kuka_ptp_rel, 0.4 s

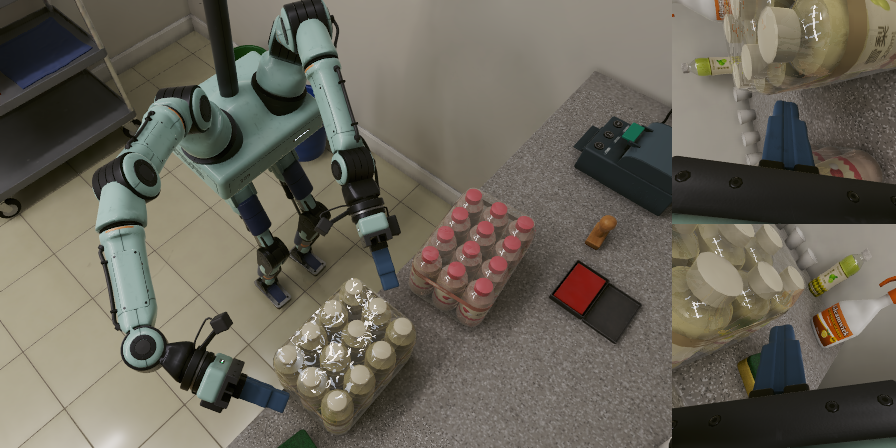R joints 47 43 23 49 51 53 21, 589 -466 119, 86 43 -28, 44 -33 84, 0. L joints -53 52 -31 75 19 -1 67, 582 -185 115, 79 -41 -46, -34 33 -88, 0. Torso joints 306. Camera 800 -541 941, -38 39 -84, 73 69 -1

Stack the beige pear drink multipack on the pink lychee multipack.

R: PTP_REL {A1 -0.11, A2 0.58, A3 0.99, A4 2.75, A5 1.00, A6 -2.60, A7 -2.81}
L: PTP_REL {A1 0.51, A2 3.32, A3 -0.08, A4 -2.86, A5 0.97, A6 -0.19, A7 0.42}
